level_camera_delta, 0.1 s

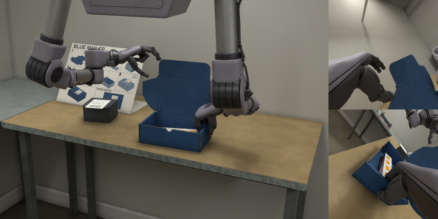R 158 577 1430, 5 98 21, -94 -3 35, 4, tips 14 33 124, 21 52 125, 5 52 124, -12 43 59, -27 38 55. L -45 356 1586, 78 62 13, -55 76 -34, 66, tips 15 -7 125, 24 -87 125, 5 -88 126, -11 -40 66, -27 -38 59. Base. Camera 1415, 0 32 95, 100 -1 0

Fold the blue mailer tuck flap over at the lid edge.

R500504498499500500496t504525490i499486494m500491496r500500498l500501498 L528505489501500500501t500500500i500500500m500500500r500500500l500500500 B500500500
